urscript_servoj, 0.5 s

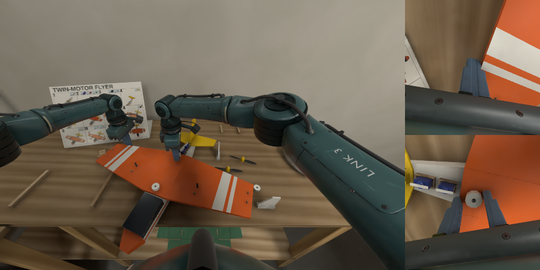R joints 95 -12 -107 52 104 -80 -33, 508 102 91, 2 -2 -100, -100 -9 -2, 34. L joints 90 39 -102 58 97 -79 99, 591 338 65, 1 0 -100, -99 15 -1, 0. Torso joints 373. Base. Head 0 38. Camera 116 0 493, 79 0 -62, 0 -100 0
servoj([1.6643, -0.2088, -1.8656, 0.9135, 1.8128, -1.3912, -0.5681]) # right
rq_move(177) # right
servoj([1.5723, 0.6847, -1.7839, 1.0069, 1.6865, -1.3855, 1.7287]) # left
rq_move(255) # left
set_torso([0.373])
set_base([0.000, 0.000, 0.0000])
set_head([-0.0004, 0.6626])

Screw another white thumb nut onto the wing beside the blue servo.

servoj([1.6351, -0.1918, -1.8138, 0.9287, 1.7598, -1.4071, -1.7073]) # right
rq_move(212) # right
servoj([1.5700, 0.6843, -1.7843, 1.0063, 1.6860, -1.3829, 1.7286]) # left
rq_move(254) # left
set_torso([0.374])
set_base([0.000, 0.000, 0.0002])
